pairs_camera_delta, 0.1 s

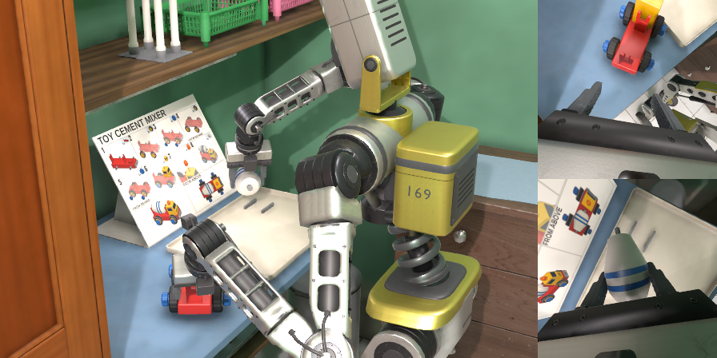R -56 6 2058, -5 72 70, 98 -8 16, 64. L -129 216 1553, -9 53 85, 99 -7 15, 86. Base. Camera 913, -1 -92 -38

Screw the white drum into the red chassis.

R: position x=-6 y=-4 z=-23 rotation rx=-0.1 ry=-8.8 rz=-3.6 grip=-10 | L: position x=+0 y=+0 z=+0 | base forward=+0 left=+0 turn_left=+0.0
